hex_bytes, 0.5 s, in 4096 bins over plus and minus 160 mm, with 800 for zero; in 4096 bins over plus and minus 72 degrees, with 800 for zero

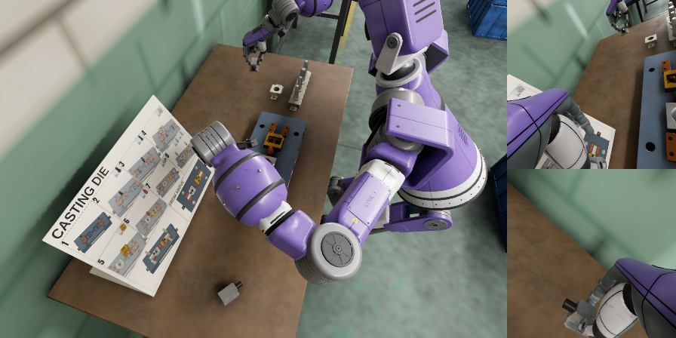R -9 687 964, 1 100 0, -99 1 13, 8, tips 16 31 124, 18 62 126, 6 45 62, -10 43 56. L -110 638 467, 0 100 0, 37 0 -93, 21, tips 15 -22 124, 15 -72 125, 6 -44 74, -10 -40 66. Base. Camera 792, -1 82 57, 100 2 0

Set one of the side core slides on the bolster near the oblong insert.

8518068457FC8008FFFFF8107FD7F9800800800800800800800800800800800800800800800C7F800800800800800800800800800800800800800800800
